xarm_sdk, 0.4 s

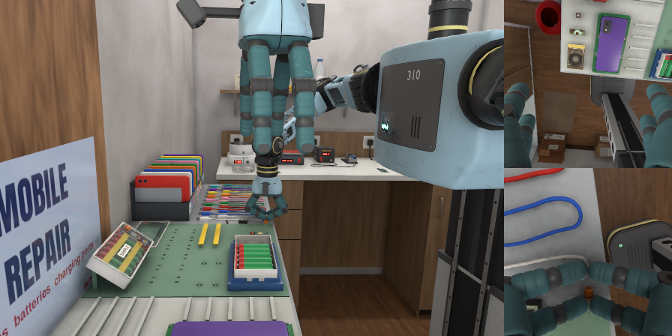R 303 -353 -1, -1 -1 -100, -97 25 0, 0, tips 19 -9 109, 19 8 109, -19 9 109, -19 -8 109. L 402 249 314, 0 0 -100, 0 -100 0, 112, tips 19 66 131, 19 -66 131, -19 -66 131, -19 66 131. Base. Camera 467 617 351, -12 -97 -20, -99 12 1
right.set_servo_cartesian([303.4, -352.6, -1.2, 179.9, -0.9, -104.8])
right.set_gripper_position(0)
right.move_thumb(18.5, -8.7, 109.0)
right.move_index(18.6, 7.5, 108.9)
right.move_middle(-18.6, 8.9, 108.8)
right.move_ring(-18.6, -7.9, 108.9)
left.set_servo_cartesian([402.3, 249.5, 314.5, -179.9, 0.1, 0.0])
left.set_gripper_position(850)
left.move_thumb(18.6, 66.1, 131.0)
left.move_index(18.6, -66.1, 131.0)
left.move_middle(-18.6, -66.1, 131.0)
left.move_ring(-18.6, 66.1, 131.0)
base.move(0.0, 0.0, 0.0)

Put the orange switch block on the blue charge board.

right.set_servo_cartesian([303.3, -352.6, 4.6, 179.8, -1.3, -105.3])
right.set_gripper_position(3)
right.move_thumb(18.5, -5.4, 107.8)
right.move_index(18.6, 3.5, 107.5)
right.move_middle(-18.6, 4.8, 107.2)
right.move_ring(-18.6, -3.9, 107.2)
left.set_servo_cartesian([402.2, 249.3, 314.5, -180.0, 0.0, 0.0])
